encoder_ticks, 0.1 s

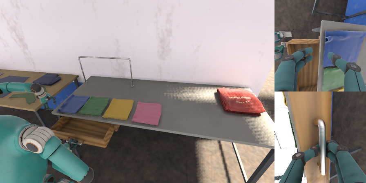R joints 16 41 -71 129 -63 -80 -93, 317 -134 717, 93 2 -37, -37 -1 -93, 0, tips 0 -1 143, 12 4 145, -12 3 145. L joints 106 65 -72 121 -99 86 82, 476 136 923, 26 1 -97, 97 1 26, 39, tips 0 29 145, 12 -28 147, -12 -27 147. Torso joints 415. Base. Camera -268 -873 1683, 80 24 -55, 26 -96 -6
2235,2520,1235,3518,1335,1139,992,0,0,-1,143,12,4,145,-12,3,145,3249,2782,1228,3429,926,3026,2982,39,0,29,145,12,-28,147,-12,-27,147,415,0,0,2048

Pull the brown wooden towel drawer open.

2235,2520,1234,3520,1336,1138,990,0,0,13,135,12,-9,139,-12,-10,139,3248,2783,1227,3428,926,3025,2981,40,0,29,145,12,-28,147,-12,-28,147,415,-6,0,2048
